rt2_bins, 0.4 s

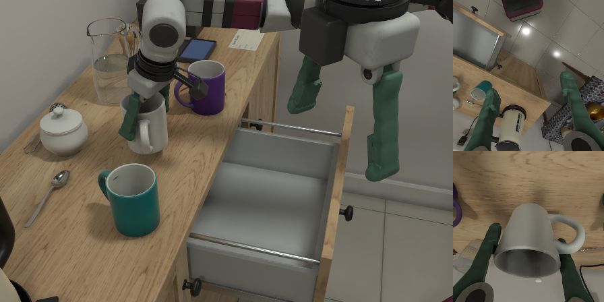R 559 -508 890, 15 -27 -95, 87 49 0, 88. L 526 -47 1146, 0 0 -100, 0 100 0, 100. Camera 796 225 1421, -38 -68 -63, -87 49 0

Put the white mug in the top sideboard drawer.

0 61 131 130 127 128 91 76 127 127 129 128 128 128 0
